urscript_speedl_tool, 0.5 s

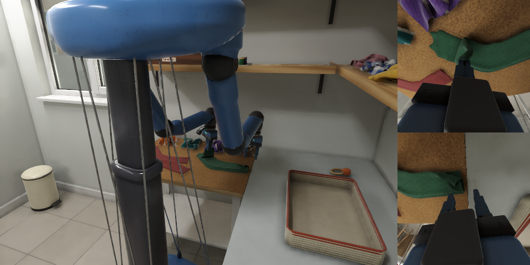R 278 588 1202, -7 100 2, 97 7 -24, 45. L 51 598 1345, -5 100 8, 51 9 -86, 4. Base. Camera 1460, -1 35 94, 100 2 0

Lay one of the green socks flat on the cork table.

speedl(in_tool([0.000, 0.000, 0.000, 0.00, 0.00, 0.00]), a=5) # right
rq_move(133) # right
speedl(in_tool([0.010, 0.089, 0.019, 0.18, -0.03, -0.27]), a=5) # left
rq_move(253) # left
set_base([0.000, 0.000, 0.000])
